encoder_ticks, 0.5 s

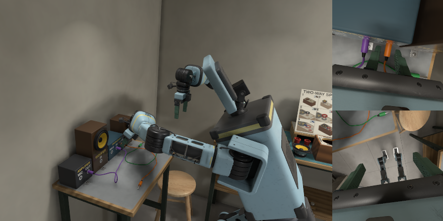R joints 154 20 -89 95 -57 99 -102, 429 -47 271, 0 0 -100, 0 -100 0, 110. L joints 127 11 -101 64 76 -68 60, 715 68 54, 47 1 -88, 4 -100 1, 32. Torso joints 357. Camera 16 1095 742, 38 -86 -36, -90 -42 6
3799,2274,1036,3130,1394,3173,890,110,3489,2173,895,2773,2910,1280,2734,32,357

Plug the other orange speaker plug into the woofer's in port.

3798,2274,1036,3130,1394,3173,889,110,3538,2224,900,2900,2896,1185,2905,32,357
